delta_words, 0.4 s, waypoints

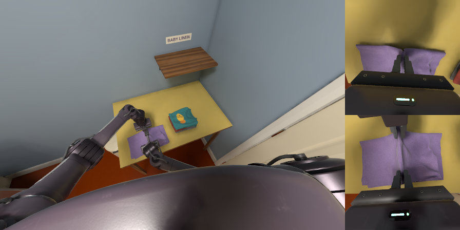R -154 784 274, -20 87 45, 91 0 41, 9. L -203 785 382, -2 100 4, 91 0 41, 9. Base. Camera 841, 0 83 55, 100 0 0

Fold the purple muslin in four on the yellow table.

R near 1 close 1 L right 0 tipaway 0 close 4
